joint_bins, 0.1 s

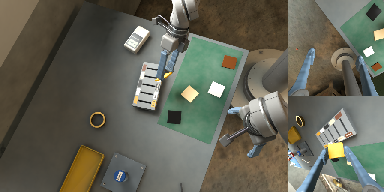R joints 55 25 -64 87 71 -76 133, 654 -33 99, 42 35 -84, -72 -44 -54, 48. L joints 60 49 -62 106 116 -124 95, 504 260 155, 0 0 -100, 0 -100 0, 124. Camera 724 305 962, 4 -31 -95, -94 31 -14

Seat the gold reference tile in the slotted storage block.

130 120 133 110 135 131 137 86 128 128 128 128 128 128 128 255
